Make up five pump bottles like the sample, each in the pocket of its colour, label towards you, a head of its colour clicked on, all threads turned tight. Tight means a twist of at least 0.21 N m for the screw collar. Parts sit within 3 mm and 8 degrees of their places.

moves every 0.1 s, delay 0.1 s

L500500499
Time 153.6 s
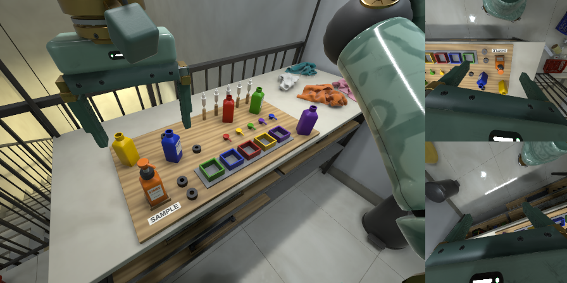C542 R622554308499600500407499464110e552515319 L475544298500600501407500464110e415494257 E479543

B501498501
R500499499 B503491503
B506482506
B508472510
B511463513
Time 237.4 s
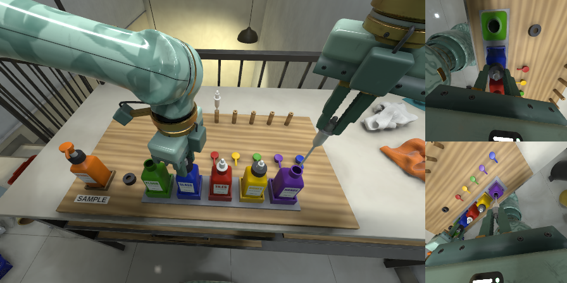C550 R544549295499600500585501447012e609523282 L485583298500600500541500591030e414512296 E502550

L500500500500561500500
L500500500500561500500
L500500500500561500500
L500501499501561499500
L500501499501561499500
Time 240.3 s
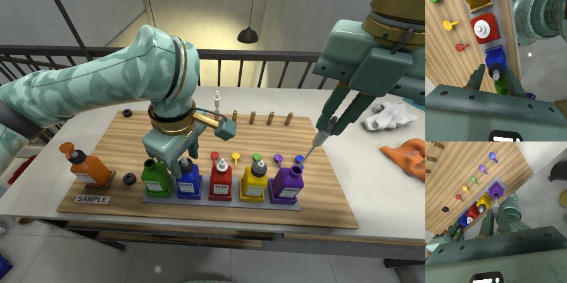C550 R544550295499600500585501447012e609523282 L485580298502600500454501411047e414547301 E502550

L502472503499463497497
L507473520499459496500
L512477538500459496497
L515486553500459496500
L517494559501459496497
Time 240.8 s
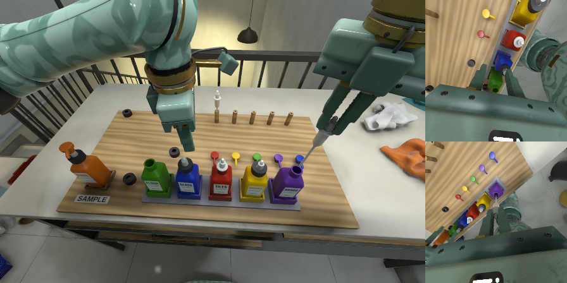C550 R544549295499600500585501447012e609523282 L488569309507600502517501401041e414535301 E502550

L517500561502458496500
L517502562504458496497
L516504562504459497500
L516506562505459497500
L516509561505459498500
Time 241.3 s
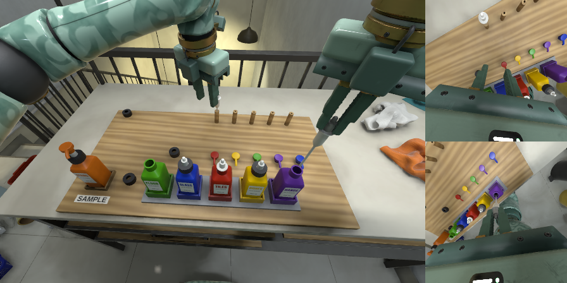C550 R544549295499600500585501447012e609523282 L497569341509599511580499440035e426532304 E502550

L515510559505460499500
L512512548505467499500
L508512534504476500500
L504508517503487500500
L502503505
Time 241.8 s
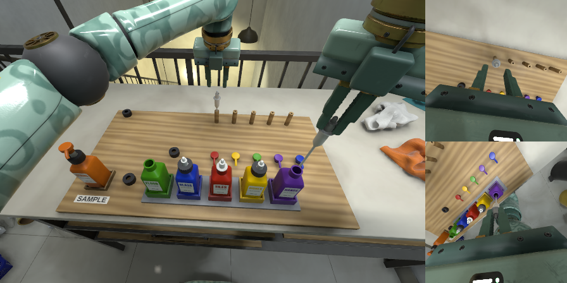C550 R544549295499600500585501447012e609523282 L503574365501598520600500495035e449532304 E502550

L500501500
hold
hold
hold
hold
R500516499 L500514500
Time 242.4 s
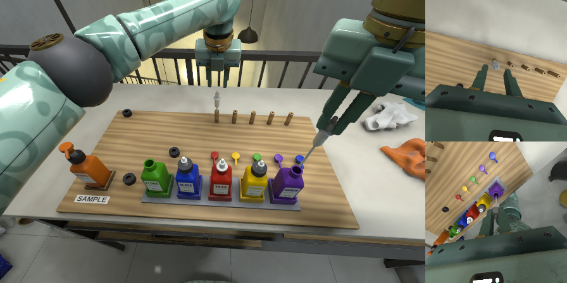C550 R544549295499600500585501447012e609523282 L503575366501598521600500496035e451533304 E502550

R500534499 L500527500500500500489
R500547500 L500527500
R500549500 L500516500
R500543499 L500506499
R500534499 L500501499500500500485
